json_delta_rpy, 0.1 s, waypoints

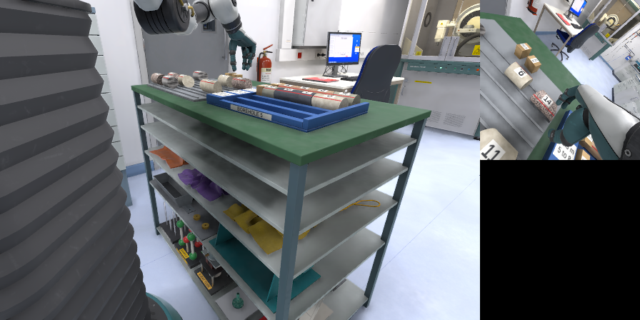R 654 -336 983, 0 0 -100, 86 -51 0, 51, tips 15 14 125, 24 80 125, 7 80 126, -10 40 66, -21 39 59. Base. Camera -360 -475 1060, 90 12 -41, 14 -99 1

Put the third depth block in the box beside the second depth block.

{"arm": {"position": {"x": 0.5, "y": -0.4, "z": 0.2}, "rotation": {"roll": 0.0, "pitch": -0.1, "yaw": 0.0}, "thumb": {"thumb_x": -0.4, "thumb_y": -1.0, "thumb_z": 0.0}, "index": {"index_x": 0.0, "index_y": 0.3, "index_z": 0.0}, "middle": {"middle_x": 0.0, "middle_y": -0.4, "middle_z": 0.1}, "little": {"little_x": 0.6, "little_y": 0.9, "little_z": -0.5}}, "base": {"forward": 84.8, "left": 77.4, "turn_left": -5.4}}
